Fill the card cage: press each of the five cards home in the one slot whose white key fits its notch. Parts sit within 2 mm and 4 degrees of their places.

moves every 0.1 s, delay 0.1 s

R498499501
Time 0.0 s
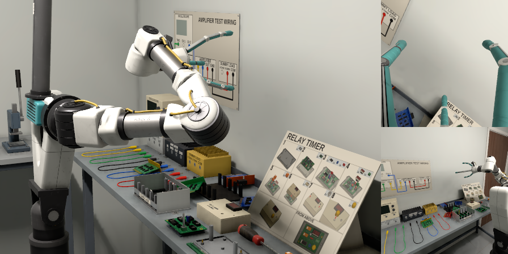C512 R523553742581507558558486420175t500404700i583548700m417548700e508577629

R498496501
R497490500e498500496
R497481500e497494497
R496472500500500499500e496486497
R496465500e496482499
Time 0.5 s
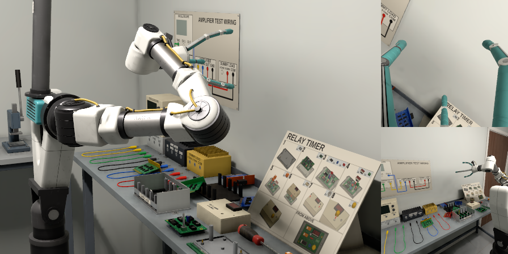C512 R523551742581507558558486420175t500404700i583548700m417548700e508576630

R497466501e496481498
R499467501e495480497
R499467501e495478495
R498469501e495478495
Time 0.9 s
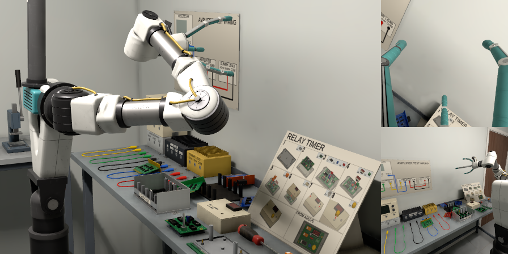C512 R523541741581507558558486420175t500404700i583548700m417548700e507570631

R499470502e495477494
R499470502e495477495
R499470502e496477495
R499473501e497481495
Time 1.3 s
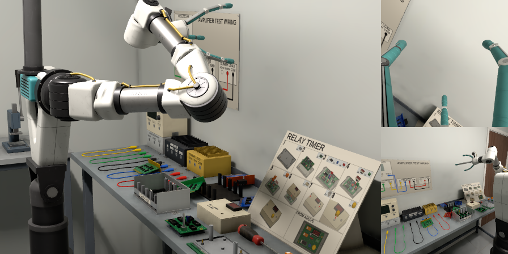C512 R523531741581507558558486420175t500404700i583548700m417548700e506562631

R498481501e498488495
R499486501e498493495
R499489501e497496495
hold
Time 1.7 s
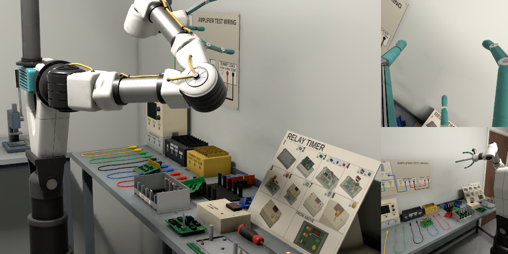C512 R523525742581507558558486420175t500404700i583548700m417548700e506556631

R498495501500500501500e498498493
hold
hold
hold
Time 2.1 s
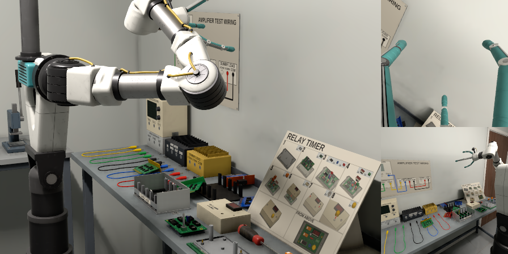C512 R524523742581507558558486420175t500404700i583548700m417548700e506555632

hold
B500501500
B500508500
B501521500
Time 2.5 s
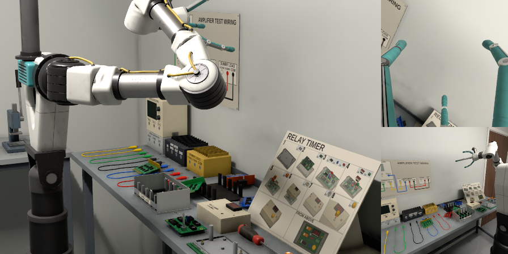C512 R524523742581507558558487420175t500404700i583548700m417548700e506555632

B501536500
B501549500
B501558500
B502562500
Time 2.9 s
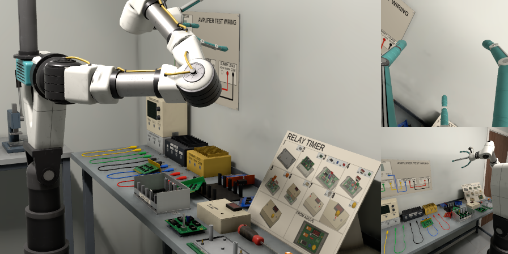C512 R517524755581507558558487420175t500404700i583548700m417548700e502554647

B502561500
B502555500
R502500493 B501546500
B501534500
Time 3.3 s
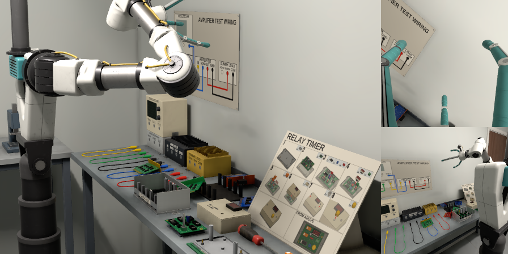C512 R505523782581507558558486420175t500404700i583548700m417548700e491554669

B501520500
hold
hold
hold
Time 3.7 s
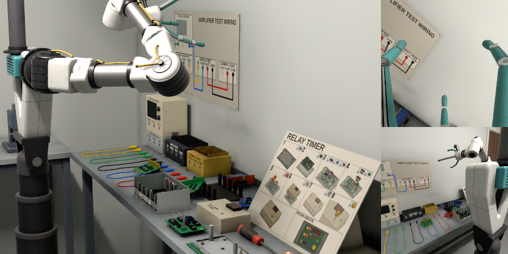C512 R502523788581508558558486420175t500404700i583548700m417548700e485555674

hold
hold
hold
hold
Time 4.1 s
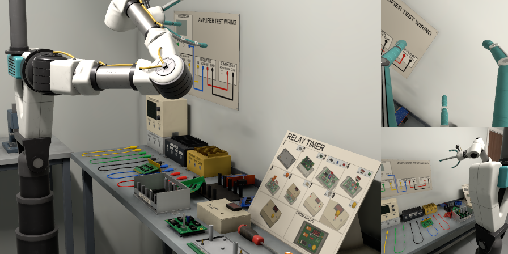C512 R504524784581507558558487420175t500404700i583548700m417548700e485555674

hold
hold
hold
R506509497498504508500 B500500500
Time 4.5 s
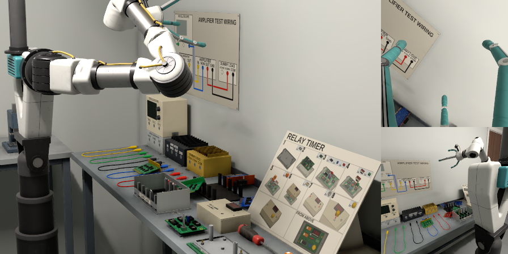C512 R503523786581507558558486420175t500404700i583548700m417548700e486555676

R515520494497508516500
R523533489495513527500
R526542485493516534500e503492510
R519549480492518539500e500482505
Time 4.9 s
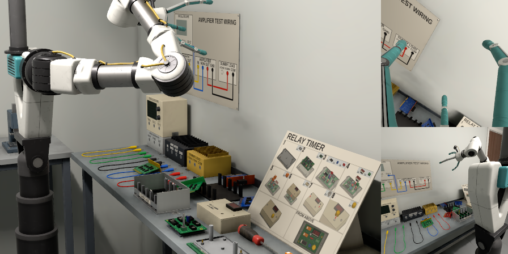C512 R508531783583524550553494415175t500404700i583548700m417548700e487554678

R507552477492519542500e497474497
R491555476492520543500e494467494
R479557477494521544500e492468488
R471561479498523542500e489470485
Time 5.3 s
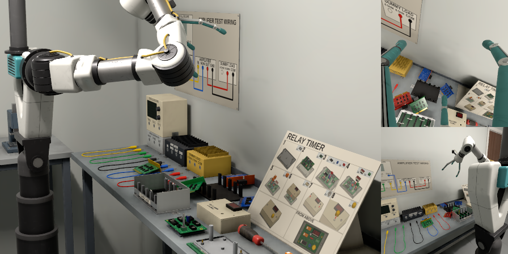C512 R510551775572562531535507407175t500404700i583548700m417548700e487547680

R470565480502527540500e488478480
R476568481507532534500e489492477
R484571481510537529500e492509477
R495574481512540523500
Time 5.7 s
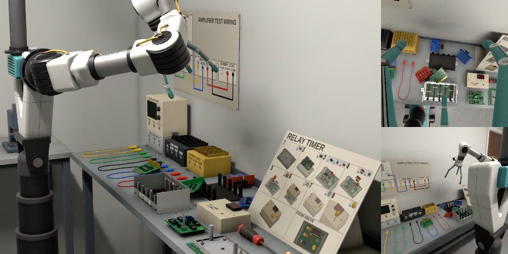C512 R501573768548586516502518402175t500404700i583548700m417548700e484539676

R504577481514542519500
R509577482514540515500
R511575483513536512500
R509564486511529509500
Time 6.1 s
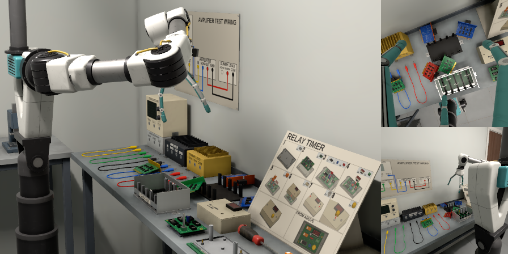C512 R501597762535593512457527414175t500404700i583548700m417548700e482548669

R506551489508522506500
R503532494505513504500
R501516497503507502500
hold
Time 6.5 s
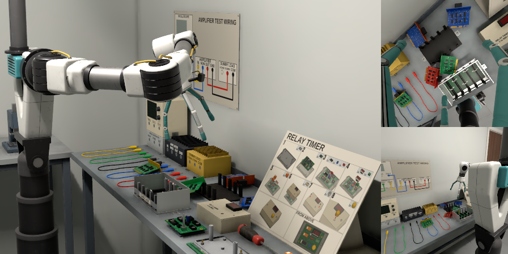C512 R503613759531594512436530429175t500404700i583548700m417548700e479556663

hold
hold
R498499501
Rt500505499i496498499m504498499
Rt500513502i488493503m512493503
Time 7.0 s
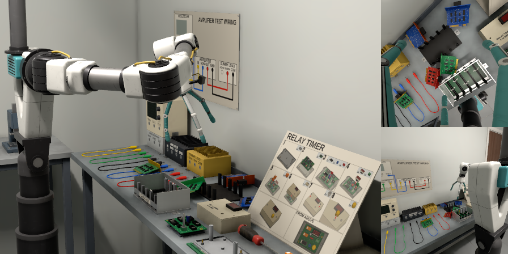C512 R503614758531594512435530430175t500404700i583548700m417548700e479557662

Rt500530507i474485507m526485507
Rt500530505i474485505m526485505
Rt500529503i475485504m526485504
Rt500519500i482490500m526485501
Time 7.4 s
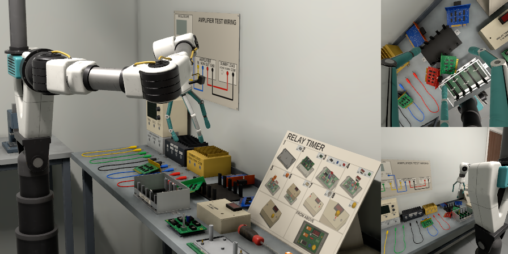C512 R503614759531594512435530430112t500438705i554531705m446531705e479557662

Rt500516498i486492499m526485499
Rt500511497i491495498m526485497
Rt500510497i492495497m525486495
Rt500510496i493496497m524486493
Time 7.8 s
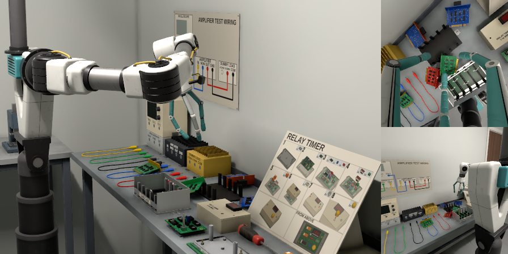C512 R503614759531594512435530430058t500460703i537521704m479512704e479557662

Rt500508497i493496496m524486491
Ri495497497m520488490
Ri497498498m514492491
Rm509495492
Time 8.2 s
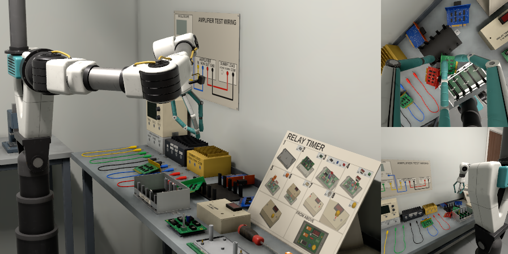C512 R503614759531594512435530430036t500469700i528516700m509495693e479557662

Rm507496492
Rm506497492
Rm505497492
R498498501m505497492
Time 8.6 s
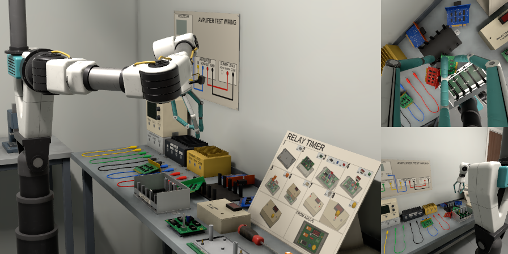C512 R503614759531594512435530430043t500469700i527515699m519489682e479557662

R497498501m504497492
Rm504498492
Rm504498492
R498498501m503499493
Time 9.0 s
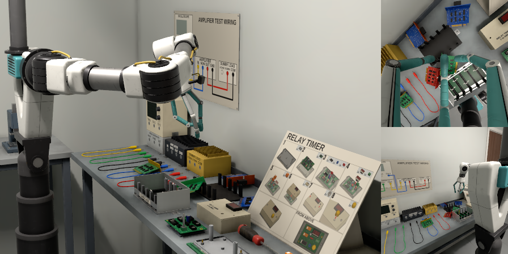C512 R503614759531594512435530430047t500469700i527515699m525486671e479557662

hold
hold
hold
R508506498499500499500
R519514495497500498500
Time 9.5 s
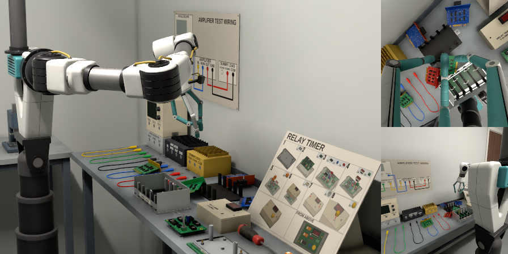C512 R503613759531594512435530430049t500469700i527515699m527485665e479557663

R533526491495500498500
R544534488494499497500
R553540486493499496500e499510499
R557543485492499496500
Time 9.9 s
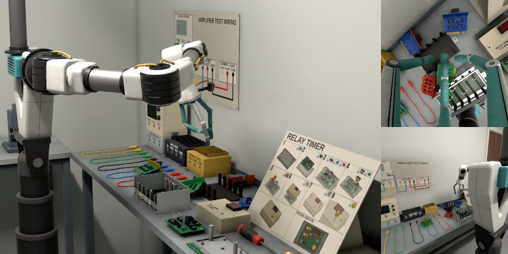C512 R513621756533594508436528429049t500469700i527515699m527485665e479559663

R559545484492500496500
R560546484492500496500
R560546484492499495500
R559545484492499495500
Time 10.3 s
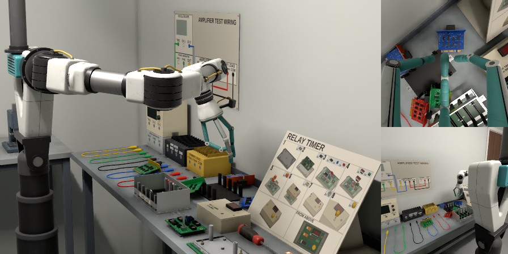C512 R532635750536593500437524426049t500469700i527515699m527485665e480563665

R556544484492499495500
R551543486493500496500
R542539488494500496500
R531533491495500497500
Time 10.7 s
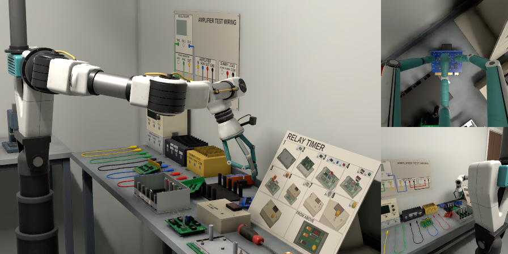C512 R550650745539592493438520424049t500469700i527515699m527485665e483567670

R519521495
hold
hold
hold
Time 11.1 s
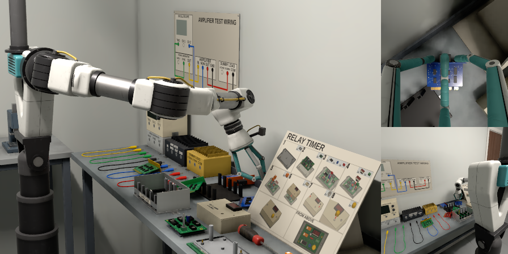C512 R557657743541591489439518423049t500469700i527515699m527485665e484571674

hold
R500507499501500499500
R502514497502499499500
R503520496503499499500
R503520497e499506498
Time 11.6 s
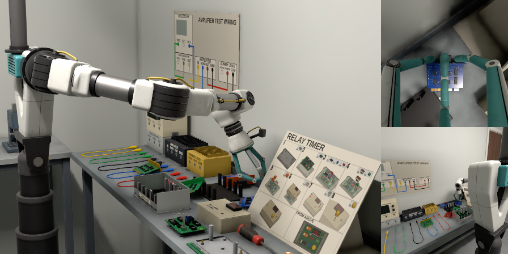C512 R557658742541590490439519423049t500469700i527515699m527485665e484572674

R503518499
R502516500
R502510500
hold
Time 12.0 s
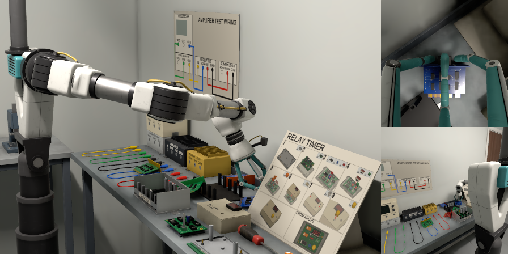C512 R559665742542590492440521423049t500469700i527515699m527485665e484573674

R499501500
hold
hold
hold
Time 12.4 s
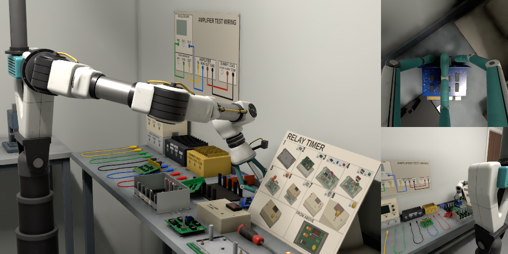C512 R559667742542590492440521423049t500469700i527515699m527485665e484574674

Rt500503500i498499500
hold
Rt500503500i498499500
Rt500503500i498499500
Ri498499500
Rt500503500i498499500
Rt500503500i498499500
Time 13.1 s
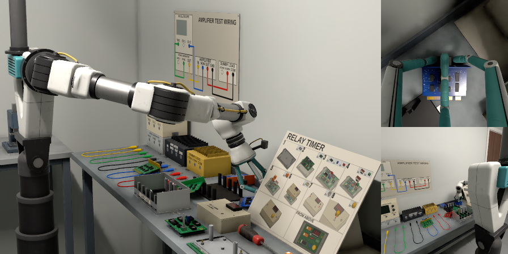C512 R559667742542590492440521423043t500474700i524514699m527485665e484574674

Rt500503500i498499500
Rt500503500i498499500
Rt500503500
Rt500503500i499498501
Rt500503500
Rt500504499i498497500
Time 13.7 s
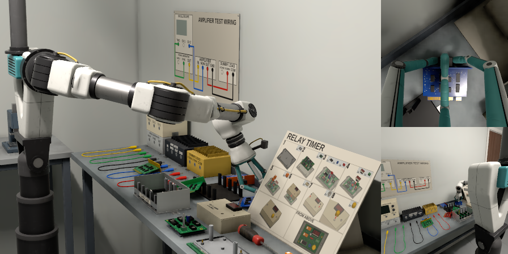C512 R559667742542590492440521423040t500478700i523514700m527485665e484574674

Rt500505499i497495499
R498497501t500503499i497497499
R496488501t500503499
R492476502
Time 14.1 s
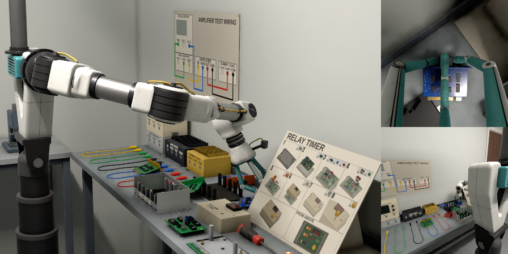C512 R559666742542590492440521423039t500478700i522513700m527485665e484574674

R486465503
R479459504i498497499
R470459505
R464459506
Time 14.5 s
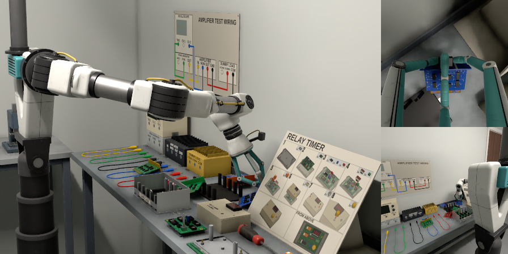C512 R556658742542590493440522423039t500479700i522514700m527485665e483571672

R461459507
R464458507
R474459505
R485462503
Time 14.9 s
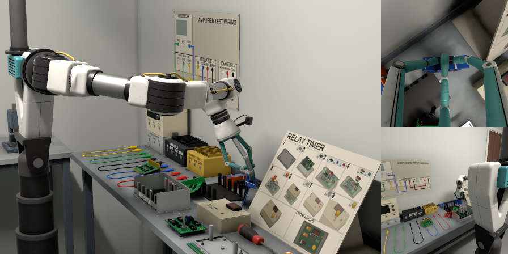C512 R546646744542590493440522423039t500479700i523514700m527485665e482567668

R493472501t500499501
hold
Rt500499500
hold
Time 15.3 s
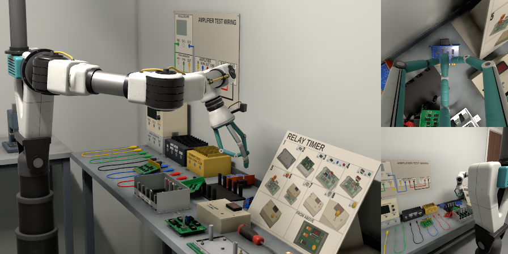C512 R542637745542590493440522423036t500480700i521511700m527485665e481563667

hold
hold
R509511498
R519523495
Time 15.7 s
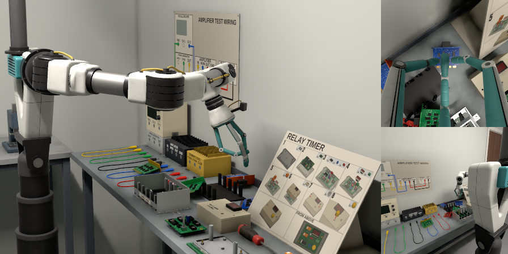C512 R542636745542590492440521423036t500480699i521511700m527485665e481563667

R531539491499500500500
R537547490499499500500e504515511
R534547490
R528540493
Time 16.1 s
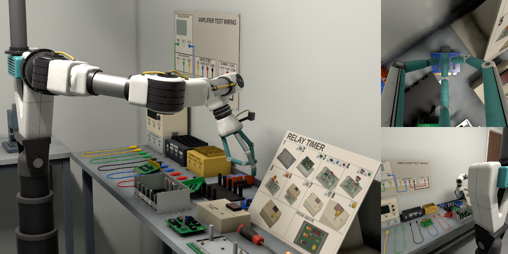C512 R550646743541591492440520423036t500480699i521511700m527485665e482567669

R517527495
hold
hold
hold
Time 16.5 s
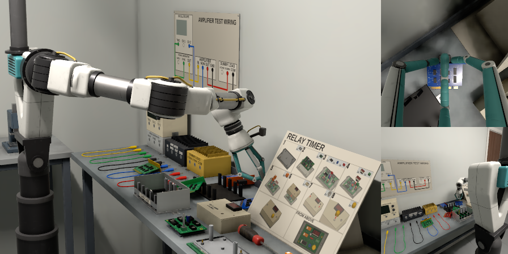C512 R557656740541591492440520422036t500480699i521511700m527485665e483570671

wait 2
Rt500498500i501501500
hold
Rt500498500
Rt500498500i502501500
Rt500498500
Rt500498500i502501500
Rt500498500i502501500
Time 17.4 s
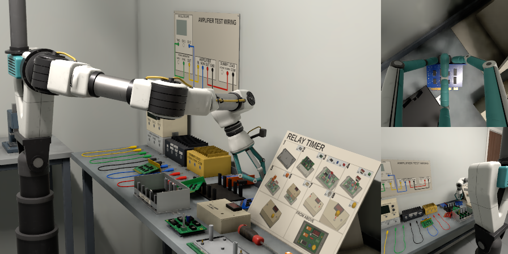C512 R558657740542591492440521422041t500476699i523513700m527485665e483570671

Rt500498500i502501500
Rt500498500i502501500
Rt500498500i502501500
Rt500498500i502501500
Rt500498500i501501500
Rt500498500
Rt500498500
R498500500t500498500
R500506500
R501514500
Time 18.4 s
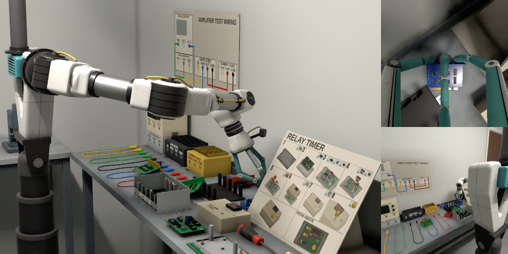C512 R558657740542591492440521422048t500470700i527515700m527485665e483570671

R502519500500499501500
R502519499
R502518499
R502515499
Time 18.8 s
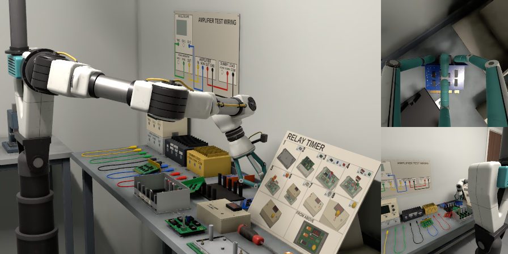C512 R558662740541591492441520422048t500469700i527515700m527485665e483572672

R501510500
R500505500
hold
hold
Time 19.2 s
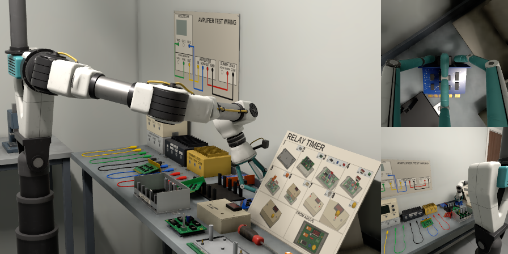C512 R559666740541591492441520422048t500469700i527515700m527485665e483574673

hold
Rt500503500i497498500
hold
Ri497498500
Rt500503500i497498500
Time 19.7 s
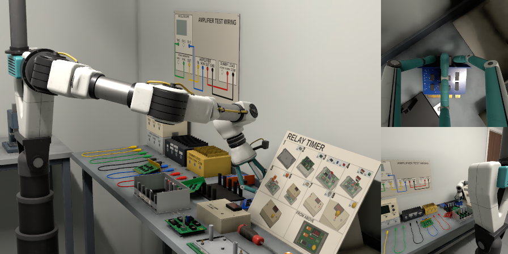C512 R559667740541591492441520422045t500472700i524514700m527485665e483574673

Ri497498500
Rt500503500i497498500
Rt500503500i497498500
Ri496498500
hold
Rt500502501i495497499
hold
Rt500503500
Rt500506499i496496499
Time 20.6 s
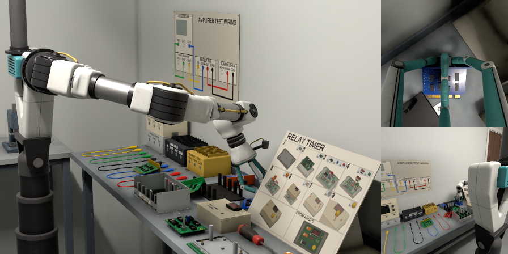C512 R559666740541591492441520422039t500476701i520512700m527485665e483574673

hold
R498497501t500504499i497497499
R495488501t500503499
R490478502
R485467503
R478462504
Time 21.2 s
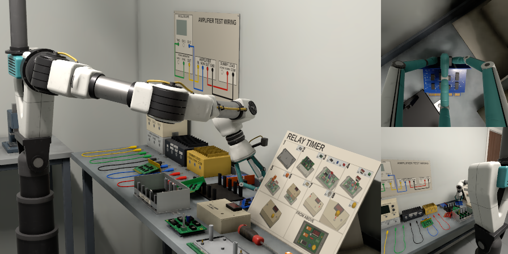C512 R558663740541591492441520422039t500477700i520513701m527485665e483573673

R471461506t500502500
R464462507
R464461506
R467460505
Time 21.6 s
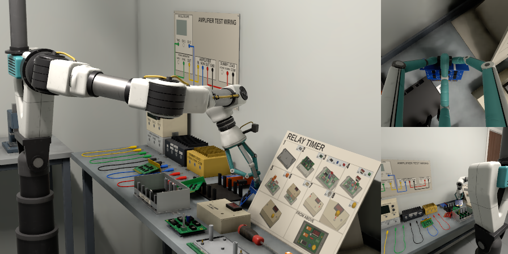C512 R550652742541591493441520422039t500476701i520513700m527485665e482569669

R477460504e497484491
R486462502500500500500
R493472502
hold
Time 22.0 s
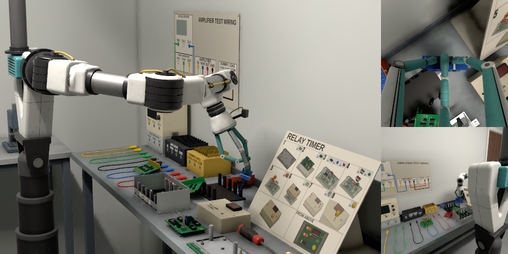C512 R543640743541591493441521422039t500476701i520513700m527485665e481565666

hold
hold
hold
R493483502499496502500
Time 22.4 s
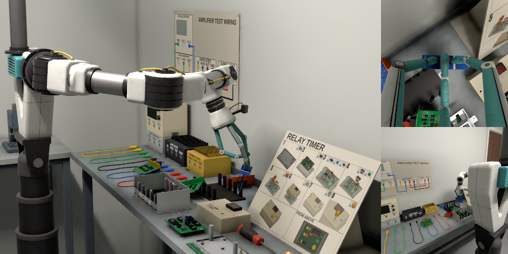C512 R542638743541591493441520422039t500476701i520513700m527485665e481563666

R487470503498489505500
R475463506496478510500
R464466509495468514500
R456476511493461518500
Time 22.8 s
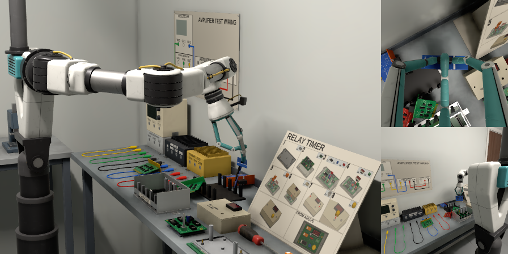C512 R538630744536593496451515414039t500476701i520513700m527485665e480561665

R453483513493458519500
R451489515492457520500
R450492516491456519500
R449494516489456518500e510496519
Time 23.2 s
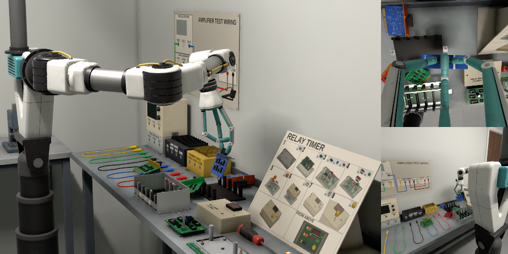C512 R523626748518598500491502400039t500476701i520513700m527485665e480559664

R449495517487456517500
R448495517485456515500
R447496518483456513500
R446496518482456511500
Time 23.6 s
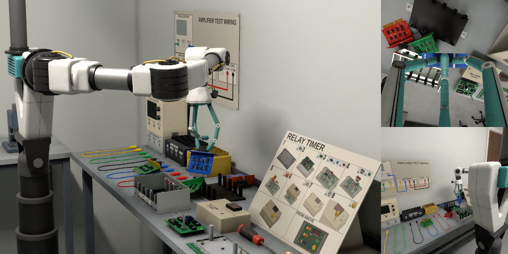C512 R506625753502600491538491408039t500476701i520513700m527485665e484558672

R445496519481456509500
R445497519480456507500
R444497519479456506500
R444497518479456504500
